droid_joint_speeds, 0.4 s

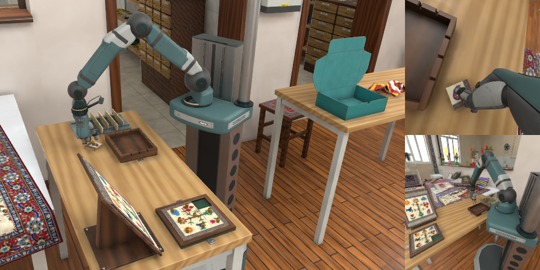R joints 36 40 100 40 -74, 427 -306 45, -48 -37 -80, 63 49 -60, 0, tips 51 51 115, 20 42 117, 5 41 112. Torso joints 630. Base. Camera 1399 936 864, -74 -49 -46, -58 82 5

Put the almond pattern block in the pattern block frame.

[0.01, 0.03, -0.02, -0.01, 0.02, 1.00, 0.000, 0.000, 0.000, 0.000, 0.000, 0.000, 0.000, 0.000, 0.000, 0.000, 0.000, 0.000, 0.000]
